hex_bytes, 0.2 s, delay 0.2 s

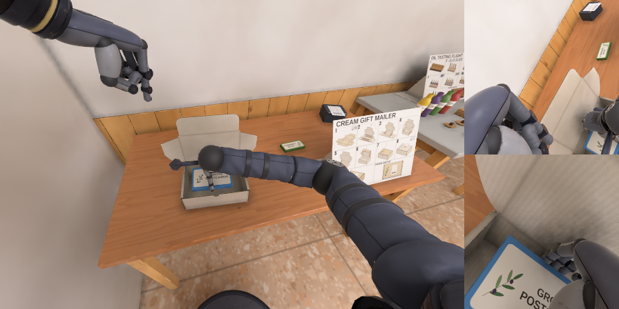R -82 506 407, 1 100 0, -15 0 99, 96, tips 15 -14 122, 21 100 125, 4 100 125, -12 101 122, -27 93 108. L -166 139 306, 5 99 9, -44 11 -89, 0, tips 21 -44 81, 18 -48 125, 6 -43 74, -10 -40 66, -22 -39 60. Base. Head -8 44. Camera 1379, 0 70 72, 100 0 0

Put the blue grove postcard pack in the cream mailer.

7FA7F892D8008008001F5800800800800800800800800800800800800800800800800800800800800800FFF800800800800800800800800800800800800800800800800800800800800
